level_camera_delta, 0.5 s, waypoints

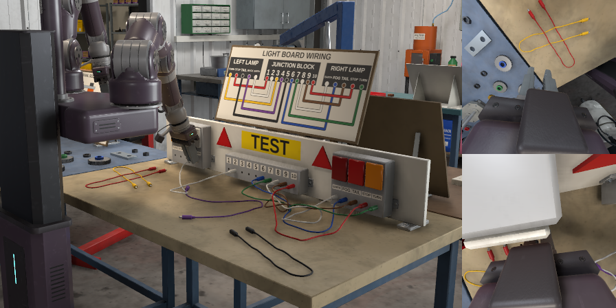R -133 468 2063, 29 92 27, 68 0 -73, 11. L -428 270 2095, 14 99 -1, -3 -1 -100, 21. Base. Camera 530, 0 21 98, 100 0 0

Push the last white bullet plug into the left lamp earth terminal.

R507502506502500498489 L501500500500500500500
